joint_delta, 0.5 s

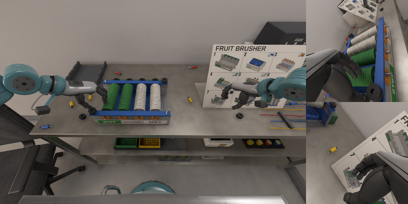R joints 63 81 -65 120 64 -51 28, 464 -339 954, 1 0 -100, 96 29 0, 42, tips 15 18 124, 24 76 125, 6 75 125. L joints 63 72 -62 120 88 -48 -13, 444 230 973, 7 -10 -99, -57 81 -12, 44, tips 11 -13 125, 23 -72 126, 6 -73 125. Torso joints 310. Base. Head 0 52. Camera 143 0 1359, 62 0 -78, 0 -100 0

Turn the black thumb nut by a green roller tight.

R500499500501499499501499t500500500i500500500m500501500 L486521497570449514569489t507489499i500500500m500500500 B500500500
